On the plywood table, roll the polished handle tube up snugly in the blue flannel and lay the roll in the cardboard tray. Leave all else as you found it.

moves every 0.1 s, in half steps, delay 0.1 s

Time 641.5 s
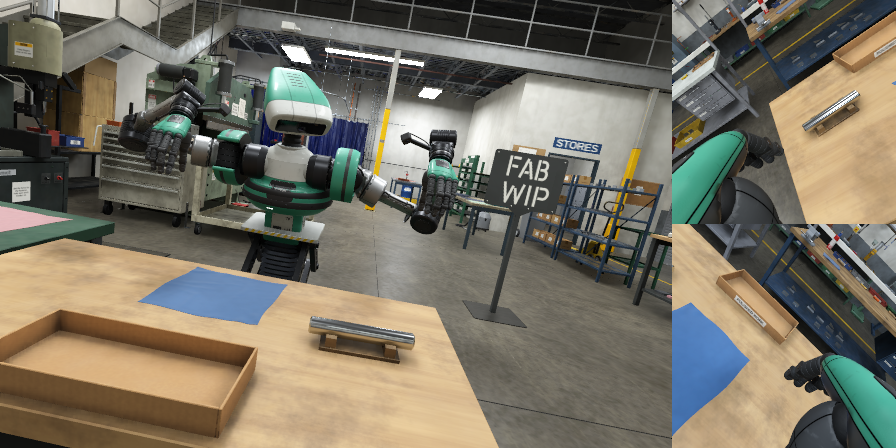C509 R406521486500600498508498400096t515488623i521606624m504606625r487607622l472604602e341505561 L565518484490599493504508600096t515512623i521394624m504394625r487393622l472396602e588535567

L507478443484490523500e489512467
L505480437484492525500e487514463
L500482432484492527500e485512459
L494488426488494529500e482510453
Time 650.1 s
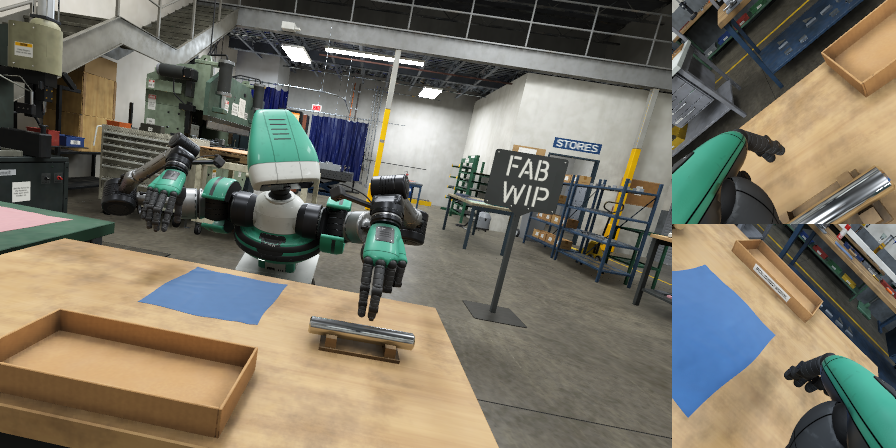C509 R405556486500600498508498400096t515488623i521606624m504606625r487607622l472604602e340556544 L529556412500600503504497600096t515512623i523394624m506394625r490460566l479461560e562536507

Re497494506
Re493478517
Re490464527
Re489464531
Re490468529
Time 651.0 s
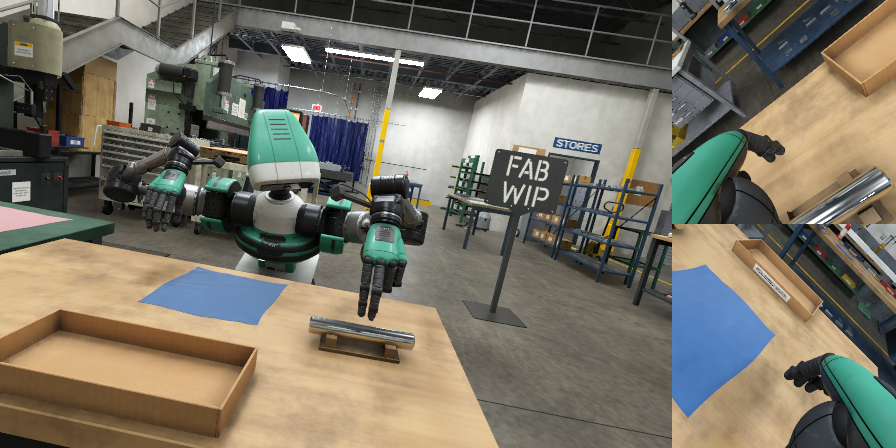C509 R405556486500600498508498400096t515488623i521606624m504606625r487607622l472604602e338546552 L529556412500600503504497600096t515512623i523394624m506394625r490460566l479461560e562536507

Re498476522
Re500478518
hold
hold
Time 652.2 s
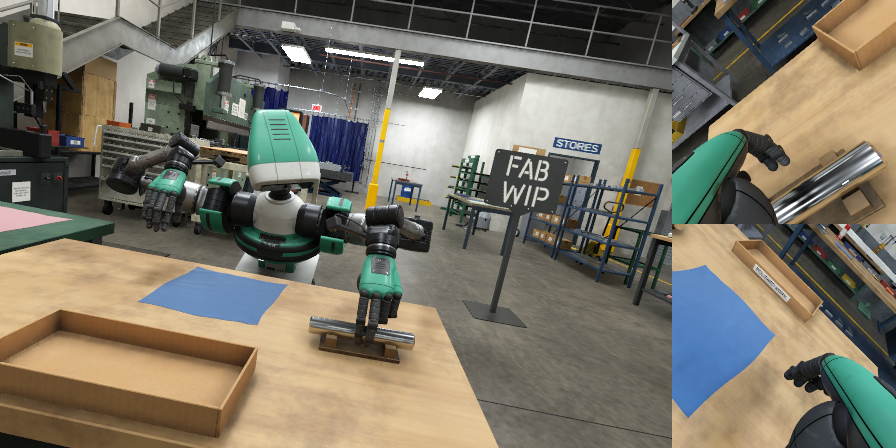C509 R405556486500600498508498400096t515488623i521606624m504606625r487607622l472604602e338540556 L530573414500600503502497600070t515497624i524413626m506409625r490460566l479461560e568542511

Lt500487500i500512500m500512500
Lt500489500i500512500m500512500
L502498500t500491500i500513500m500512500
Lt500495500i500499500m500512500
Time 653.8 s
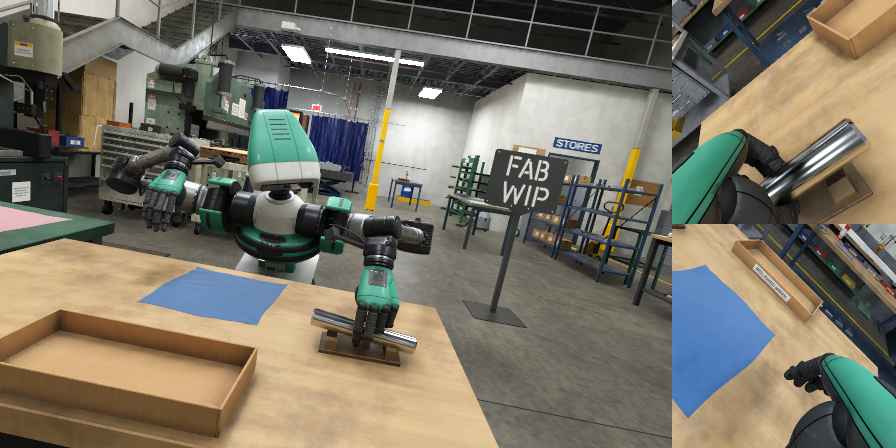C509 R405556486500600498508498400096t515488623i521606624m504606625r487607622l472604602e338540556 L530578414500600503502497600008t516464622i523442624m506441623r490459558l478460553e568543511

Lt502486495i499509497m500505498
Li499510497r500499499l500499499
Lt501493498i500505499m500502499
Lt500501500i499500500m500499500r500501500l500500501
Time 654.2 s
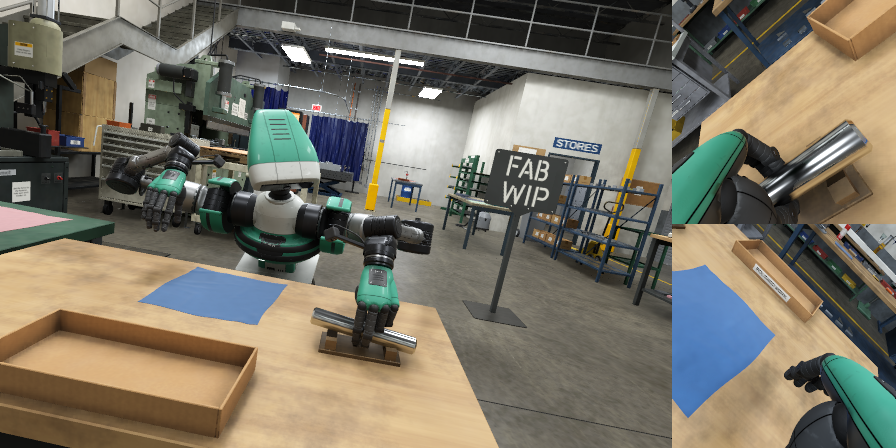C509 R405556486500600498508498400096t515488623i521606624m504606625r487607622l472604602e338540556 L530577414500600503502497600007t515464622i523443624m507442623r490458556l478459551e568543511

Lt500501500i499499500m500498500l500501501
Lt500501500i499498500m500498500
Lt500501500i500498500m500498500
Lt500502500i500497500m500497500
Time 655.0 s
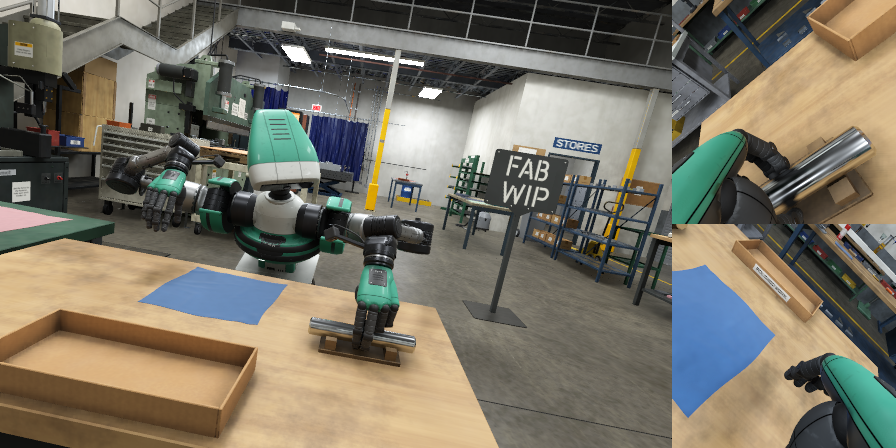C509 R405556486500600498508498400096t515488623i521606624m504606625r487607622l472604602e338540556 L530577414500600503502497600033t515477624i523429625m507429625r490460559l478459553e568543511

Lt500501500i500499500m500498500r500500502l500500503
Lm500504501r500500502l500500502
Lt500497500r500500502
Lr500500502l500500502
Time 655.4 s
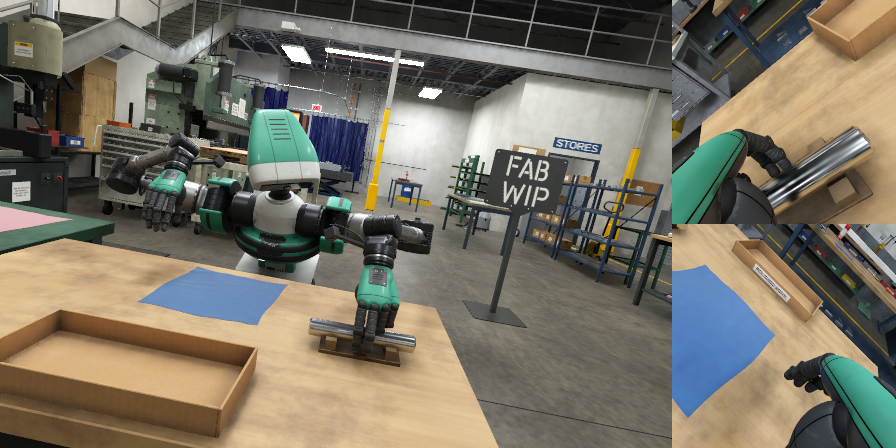C509 R405556486500600498508498400096t515488623i521606624m504606625r487607622l472604602e338540556 L530577414500600503502497600053t515487624i524419625m506418625r490460563l478460557e568543511

hold
Lr500500502l500500501
Lr500499501
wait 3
L500496500
L500492500
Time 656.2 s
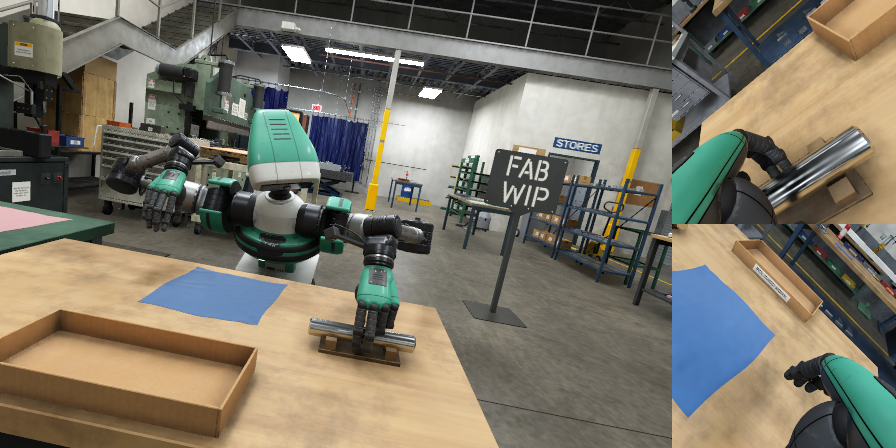C509 R405556486500600498508498400096t515488623i521606624m504606625r487607622l472604602e338540556 L530577414500600503502497600051t515486624i524420625m506420626r491460566l478461559e568543511

L500490500
L500490502
L500492500
L500494500
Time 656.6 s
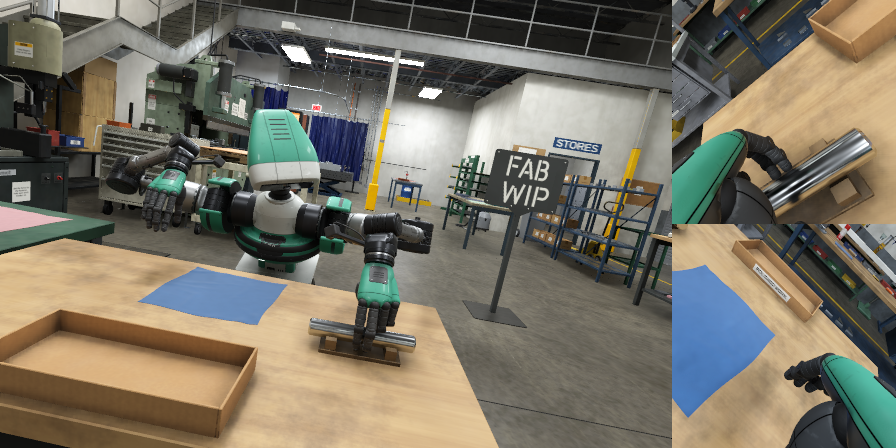C509 R405556486500600498508498400096t515488623i521606624m504606625r487607622l472604602e338540556 L530576414500600503502497600051t515486624i524420625m506420626r491460566l478461559e568543511

hold
hold
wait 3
L500502502
hold
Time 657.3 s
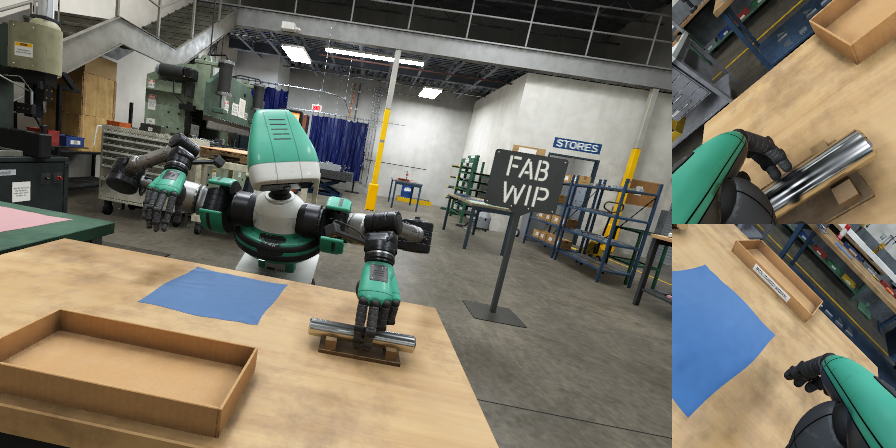C509 R405556486500600498508498400096t515488623i521606624m504606625r487607622l472604602e338540556 L530575414500600503502497600051t515486624i524420625m506420626r491460566l478461559e568543511

hold
hold
L499496494500502500500t500497500i500502500m500503499
L499494490t500492500i500508500m500509499
L499494492500502500500t500488500i500512500m500512500
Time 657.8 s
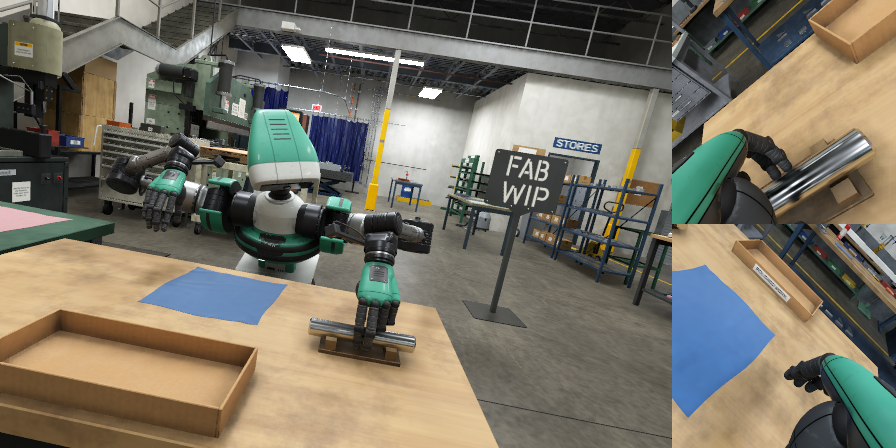C509 R405556486500600498508498400096t515488623i521606624m504606625r487607622l472604602e338540556 L530576413500600503502497600050t515486624i524420625m506421625r491460566l478461559e568543511

Lt500489500i500511500m500511500
Lt500490500i500511500m500511500
Lt500503500i500511500
Lt501494498i499501499m500503498l501500499
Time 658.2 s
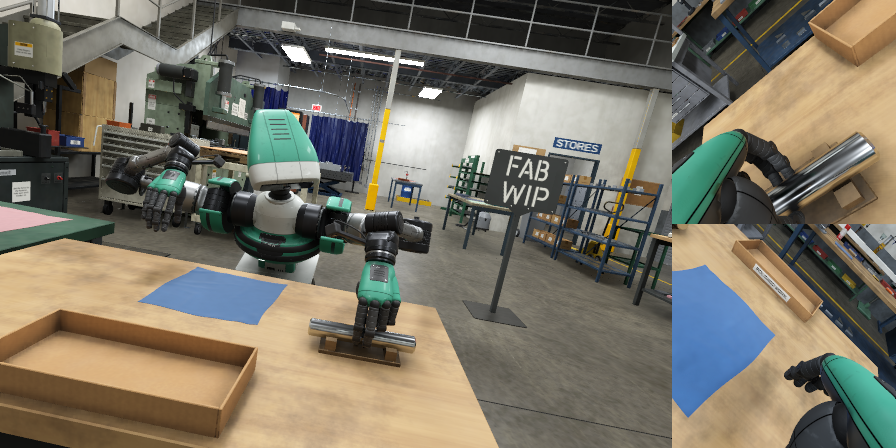C509 R405556486500600498508498400096t515488623i521606624m504606625r487607622l472604602e338540556 L530575412500600503503497600029t515476625i524432625m506432626r491460566l478461559e567543510

Lt501484496i499503498m500505497r500500497l501500497
Lt502474493i499503498m500505497
Lt502477494i499506498m500508497
Li499510498m500511496r499500497l500500498
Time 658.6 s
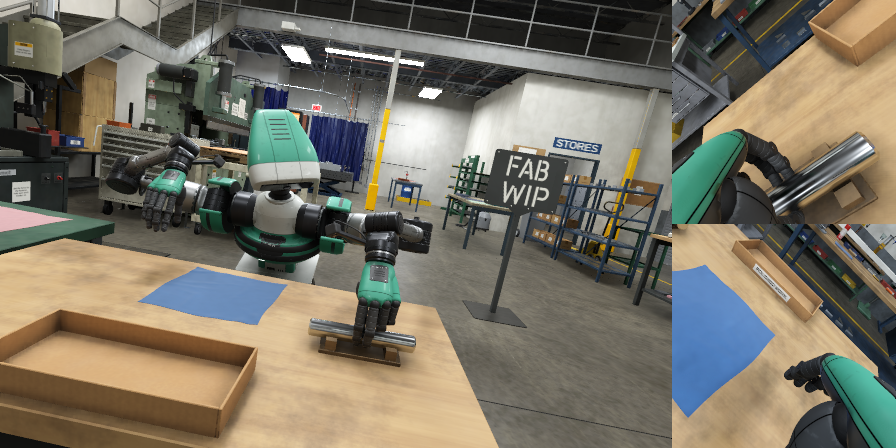C509 R405556486500600498508498400096t515488623i521606624m504606625r487607622l472604602e338540556 L530575412500600503503497600027t515475624i524433625m506433625r491460563l479461557e567543510

Li499511497m500512496l500500498
Lr500500497l501499498
L498480502r500499497l501499498
L496450502
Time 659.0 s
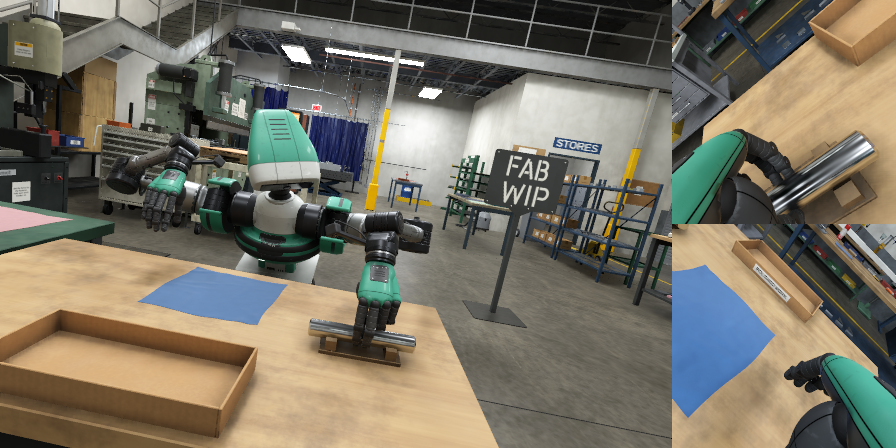C509 R405556486500600498508498400096t515488623i521606624m504606625r487607622l472604602e338540556 L530575412500600503503497600027t516475624i524433625m507433625r490460561l479460555e567543510

L477430514t501479494r500499497l500500498
L449436534500502500500
L422458553500504498500l500500498e496476502
L409478560500504498500e498484504
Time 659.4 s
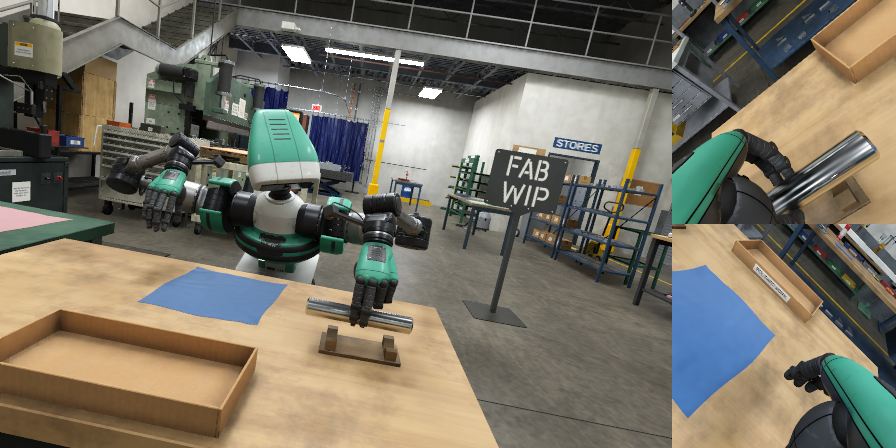C509 R405556486500600498508498400096t515488623i521606624m504606625r487607622l472604602e338540556 L525565415500600503504497600027t515475624i524433625m507433625r490459558l479460553e566539509

L403492562500504500500r499499499l500499499e496486500
L403498564502504502500e492488495
L403498564502504500500
L403498564502504500500
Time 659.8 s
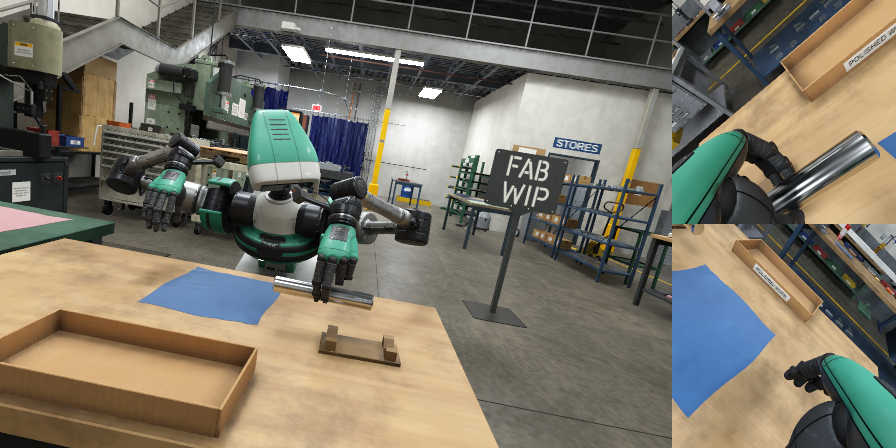C509 R405556486500600498508498400096t515488623i521606624m504606625r487607622l472604602e338540556 L507562427500600503506497600027t515475624i524433625m507433625r490458556l478459551e565536510

L401498565500504500500
L403498562500504500500
L403498562500504500500e462480479
L403498562502504502500e458476479
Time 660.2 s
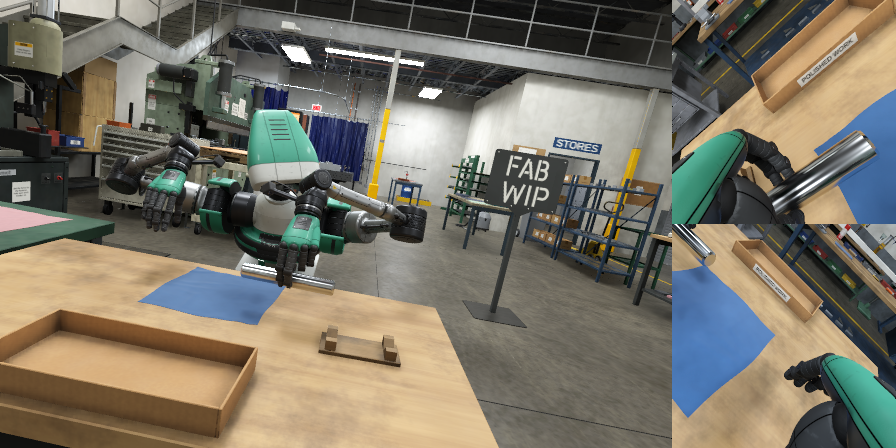C509 R405556486500600498508498400096t515488623i521606624m504606625r487607622l472604602e338540556 L487563440501600502509497600027t515475624i524433625m507433625r490458556l478459551e560534506

L403502564502504502500e452476478
L405508564502504500500e450484476
L409522560500504500500e444488475
L416542555e446498474
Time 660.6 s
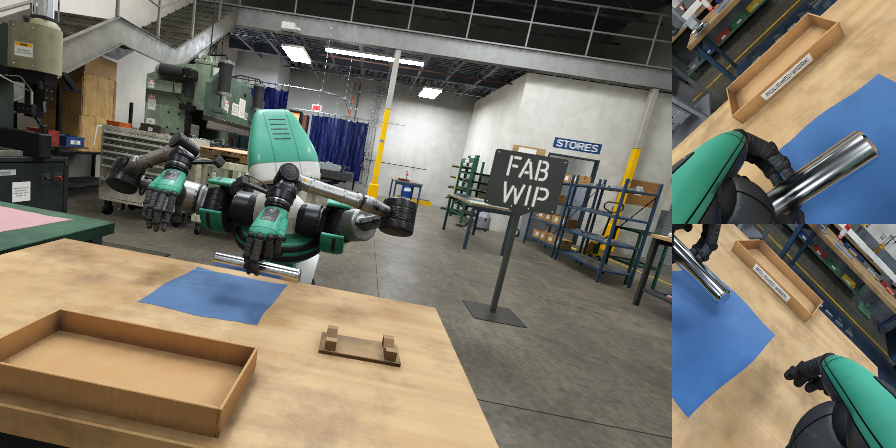C509 R405556486500600498508498400096t515488623i521606624m504606625r487607622l472604602e338540556 L468563453501600503511497599027t515475624i524433625m507433625r490458556l478459551e550530502

L430552546e454502478
L445552539
L464536525
L483518511
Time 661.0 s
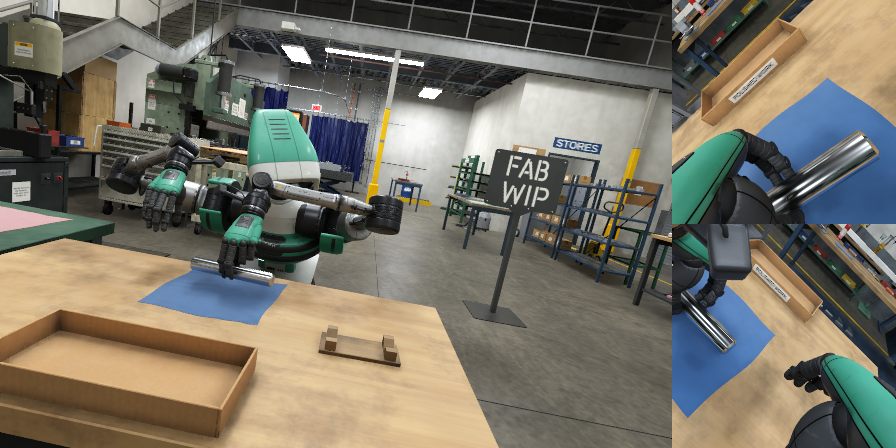C509 R405556486500600498508498400096t515488623i521606624m504606625r487607622l472604602e338540556 L453573462501600503512497599027t515475624i524433625m507433625r490458556l478459551e541530498

L496502502
hold
hold
hold
L505504488
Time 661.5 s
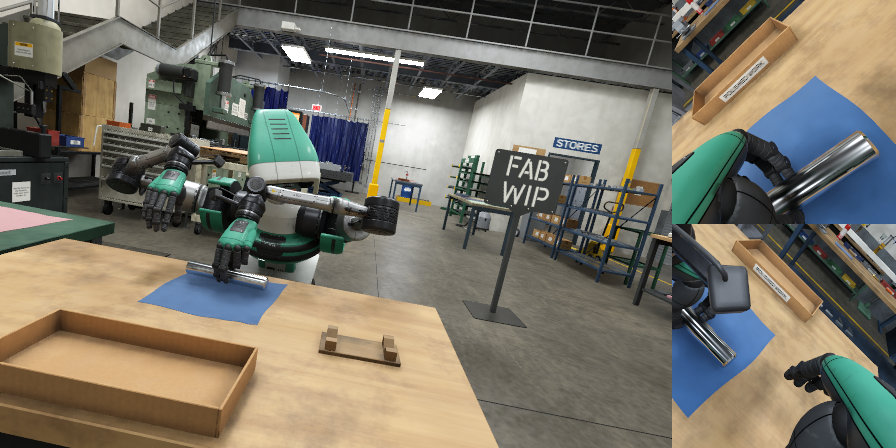C509 R405556486500600498508498400096t515488623i521606624m504606625r487607622l472604602e338540556 L451575463501600503512497599027t515475624i524433625m507433625r490458556l478459551e539531497

L508508477500502500500
L508508481
hold
hold
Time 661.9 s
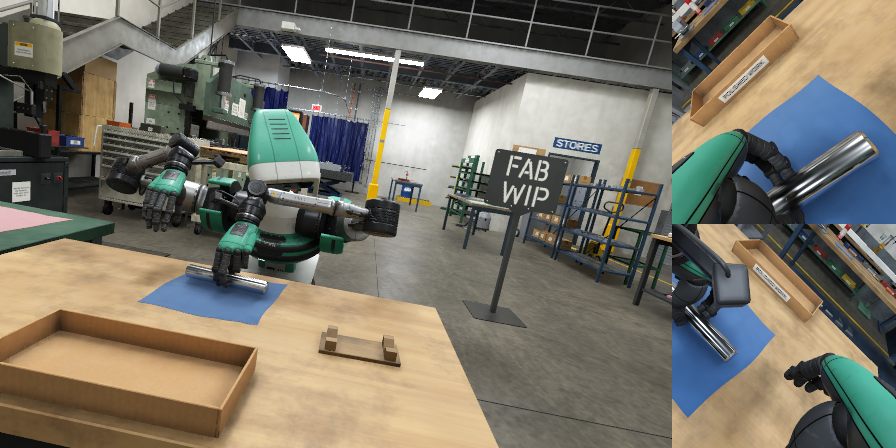C509 R405556486500600498508498400096t515488623i521606624m504606625r487607622l472604602e337540556 L452577460501600503513497599027t515475624i524433625m507433625r490458556l478459551e540532497

L500496502
hold
L500498500t503479494m499512495r500499499
L500502500
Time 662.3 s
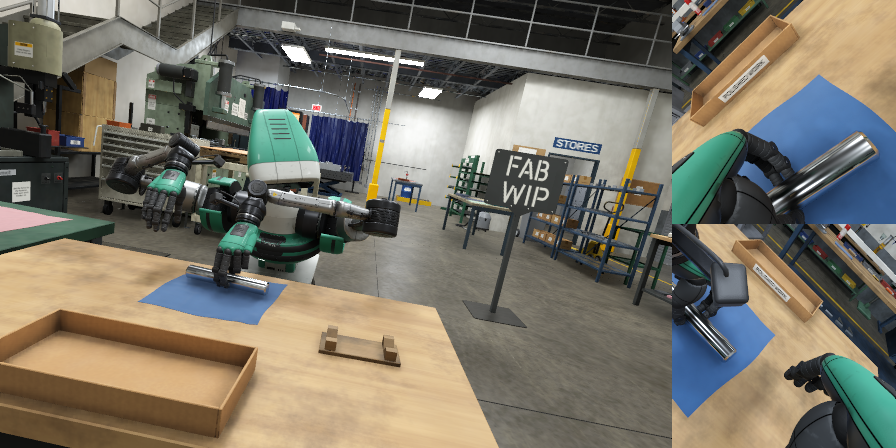C509 R405556486500600498508498400096t515488623i521606624m504606625r487607622l472604602e337540556 L452577460501600503513497599027t515475624i524433625m507433625r490458556l478459551e540532497

L500506502
L500508502
L500508502
L500508500
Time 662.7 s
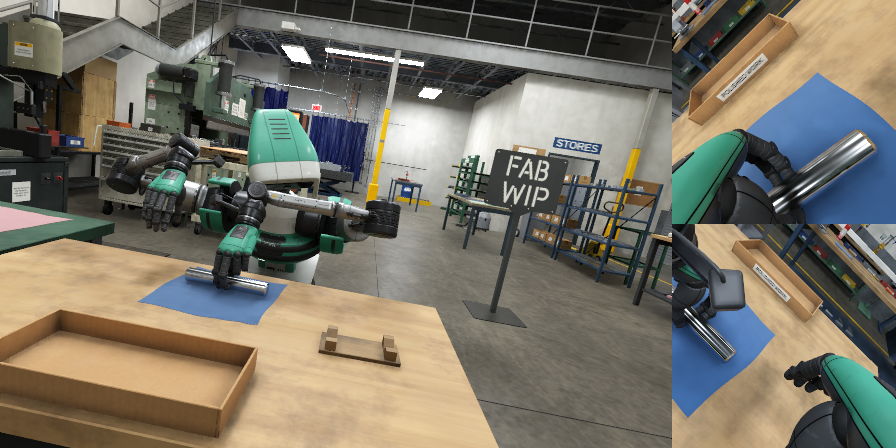C509 R405556486500600498508498400096t515488623i521606624m504606625r487607622l472604602e337540556 L452578460501600503513497599026t517475624i524433625m507433625r490457556l478459551e540533496

L500508500
L500496500
hold
Lt500479494i499509498
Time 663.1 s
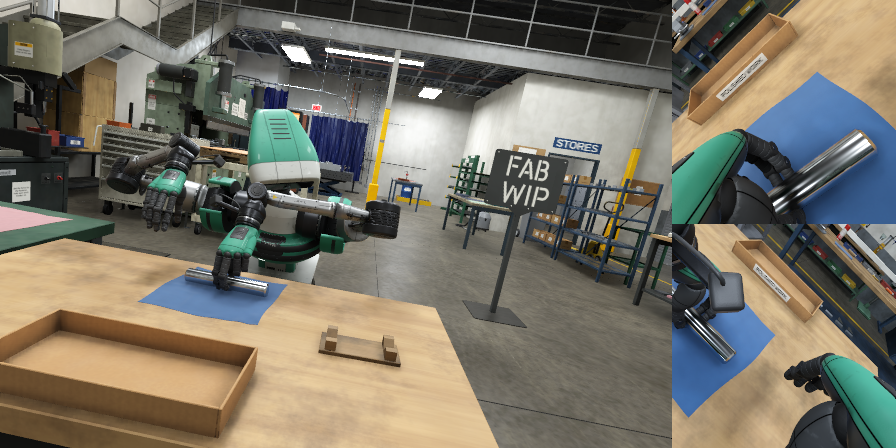C509 R405556486500600498508498400096t515488623i521606624m504606625r487607622l472604602e338540556 L452578460501600503513497599026t517475624i524433625m506434625r490457556l478459551e540533496

L500498502
hold
hold
hold
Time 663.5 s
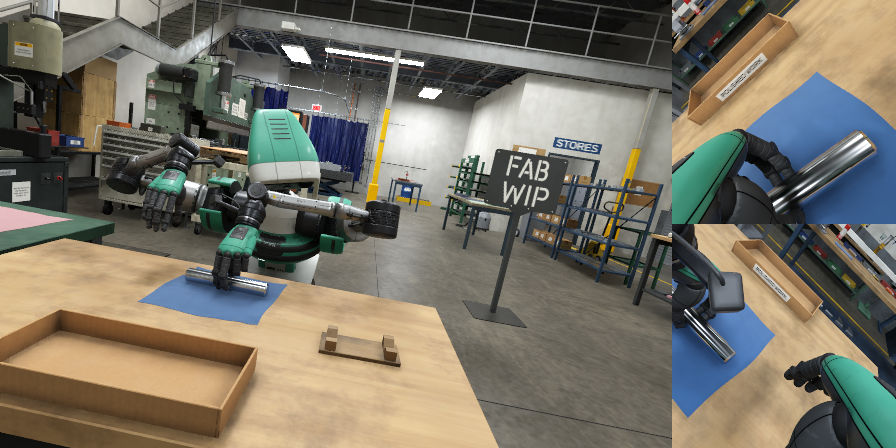C509 R405556486500600498508498400096t515488623i521606624m504606625r487607622l472604602e337540556 L452579460501600503513497599026t516475624i524433625m507433625r490457556l478459551e540533496

Ri501500500r500492501l500499501
Ri502500500m501500500r500462496l502480507
Rm502500500r502437471l505448499
Ri502500500m502500500r502445450l507437472
Rr502472451l505457452
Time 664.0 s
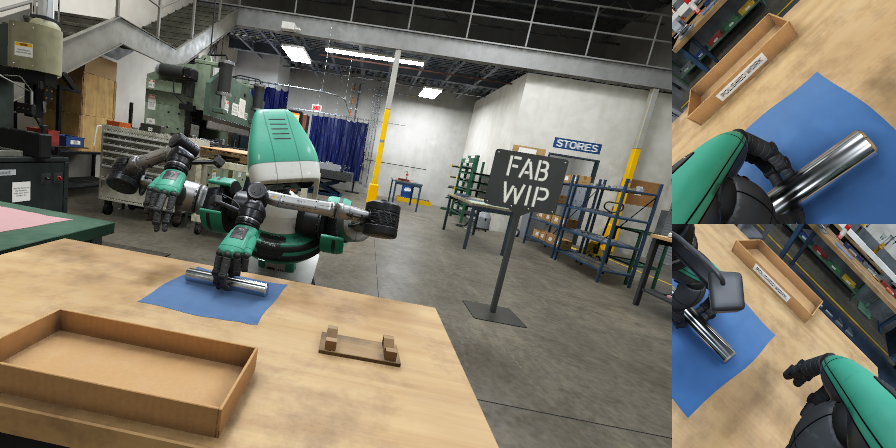C509 R405556486500600498508498400096t515488623i523605624m505606625r488554607l475568608e337540556 L452579460501600503513497599026t516475624i524433625m507433625r490457556l478459551e540533496

Rr501494471
Rl500500481
Rr500501497
Rt500505501i500492501m500494500r500501499l501500498 L500500500t500489498i499505499m499505499
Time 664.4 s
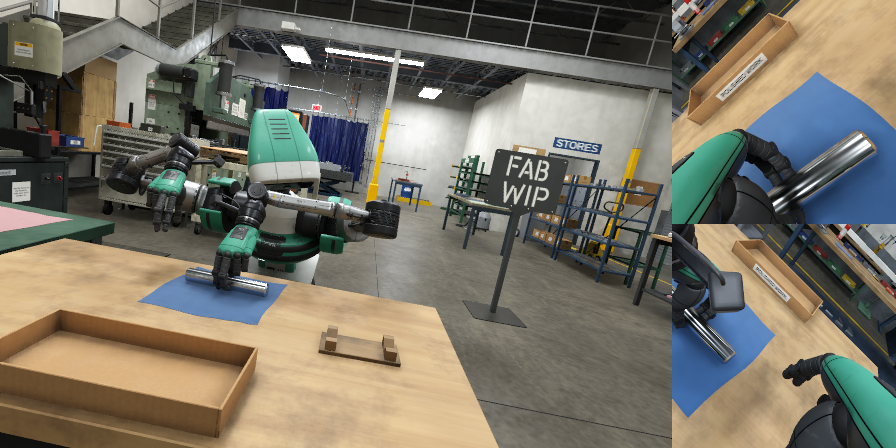C509 R405556486500600498508498400096t515488623i524605624m506606625r490540567l478539562e337540556 L452579460501600503513497599026t516475624i524433625m507433625r490457556l478459551e540533496

Rt500511501i500486501m500489500 Lt500501500i500501500m500501500
Rt500511501i500486501m500488500 Li500499500m500499500
Rt500513500i500489500m500488500l500500499 Lt500501500i500498500m500498500
Rt500512500i500489500m500488500 Lt500501500i500497500m500497500
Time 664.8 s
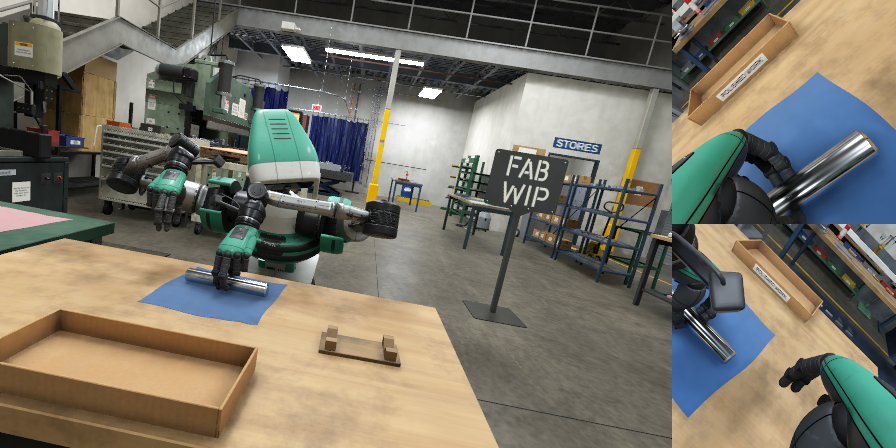C509 R405556486500600498508498400080t515498624i524591626m506595625r490541567l479539560e337540556 L452579460501600503513497599030t516478625i524432625m506432625r490457556l478459551e540533496

Rt500513500i500489500m500488500 Lt500502500i500497500m500497500
Rt500513500i500490500m500488500 Lt500506500i500493500m500493500r500500503l500500502
Rt500505500i500495500m500495500 Lt499505500r500501504l500501503
Rt500503500i500497500m500495500 Lm500495500r500502507l501502506
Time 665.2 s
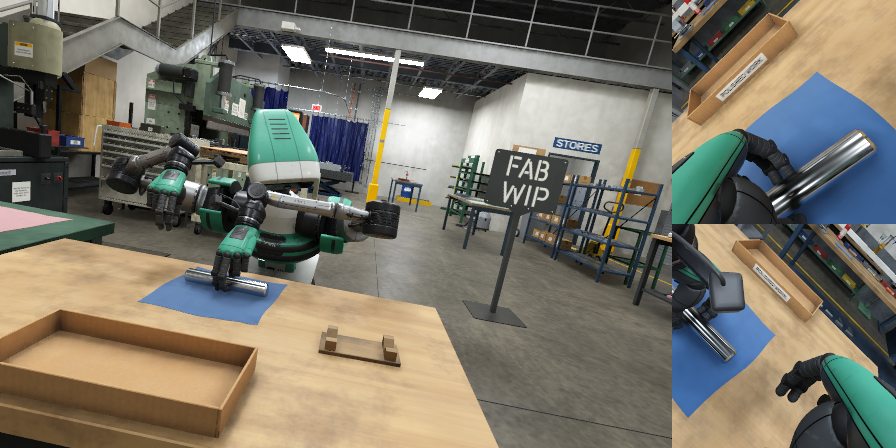C509 R405556486500600498508498400051t515514624i524578626m506580625r490541567l478539560e337540556 L452579460501600503513497599039t516481625i524427625m506427625r490458557l478459552e540533496

Rt500503500m500497500 Ll501502505
Rt500507499i500495499m500496499r500500499 Lr500500504l500500503
Rt500501500i500499500m500498500 Lr500500502l500500502
Rt500505500i500497500m500497500 Lr500500502l500500502
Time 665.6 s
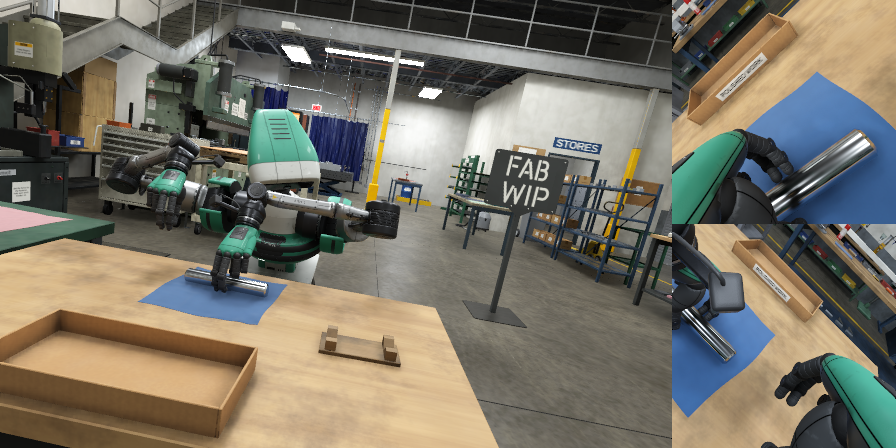C509 R405556486500600498508498400042t515518624i524575625m506576625r490541566l478539560e337540556 L452579460501600503513497599044t515483625i524424625m506424625r490459563l478460557e540533496

Rt500499500i500502500m500500501
R510502501500498500500t500499500 Lr500500502
R524506500500496500500m500501500 Lr500501501
R542512498502494500500 L500484502
R552514498502492500500 L502456502
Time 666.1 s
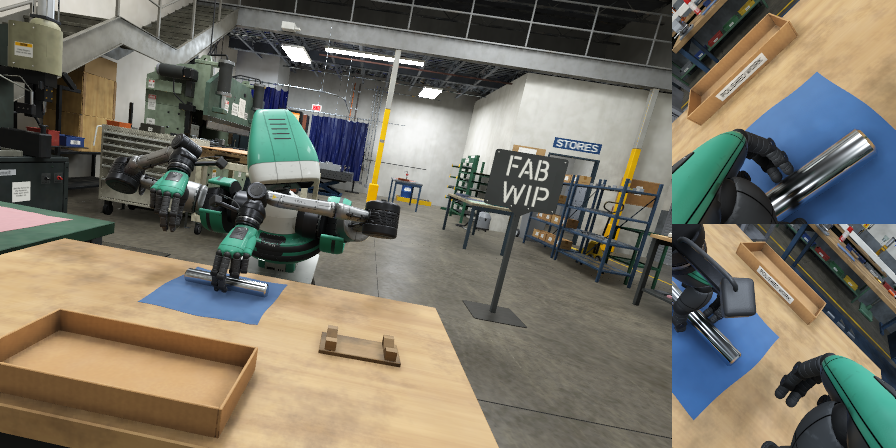C509 R408557486500600498510498401044t515518624i524576625m506576626r490540566l478539559e338540555 L452579460501600503513497599044t515483625i524424625m506424625r490460566l478461559e540533496

R560516497502490500500 L513438509500504500500
R564516499502490500500 L534440523500514500500
R566520498502490500500 L557460537498524500500
R566522498502488500500e525484458 L578482550498530502500e598510548
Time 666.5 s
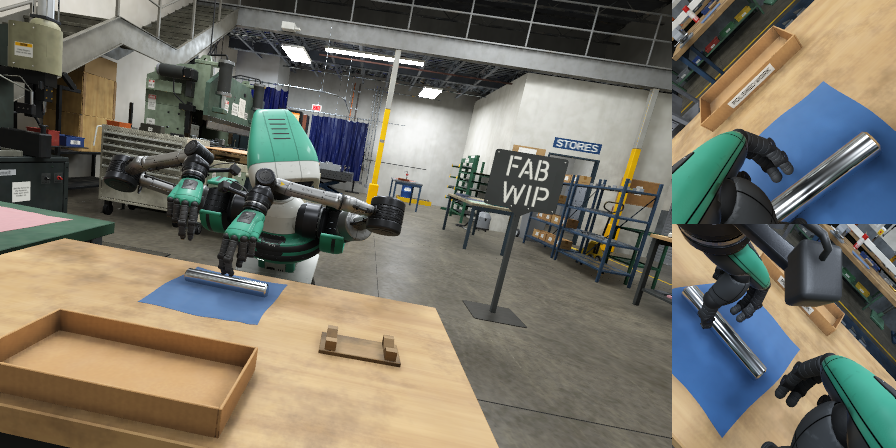C509 R420560486500600500516500401044t515517624i524576625m506576625r490540566l478539559e341537546 L456568463501600503519497598044t515483625i524424625m506424625r490460566l478461559e543530498

R556528497502490500500 L585496555498532502500
R540532499500494500500 L583500557500534500500
R522538500 L568508546500528500500
R508536499 L545522530500518500500
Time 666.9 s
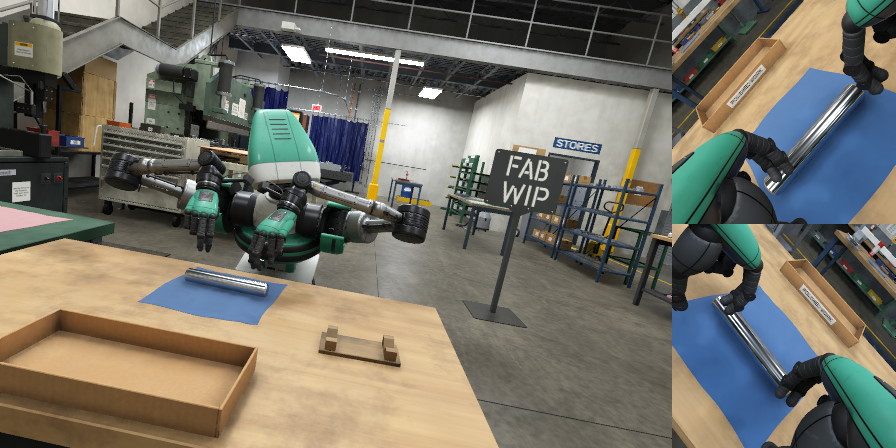C509 R430566485499600501522501402044t515517624i524576625m506576625r490540566l478539559e346535539 L473567474500600501540499591044t515483625i524424625m506424625r490460566l478461559e563534509

R502528500 L521526516502510500500
L509516507
hold
hold
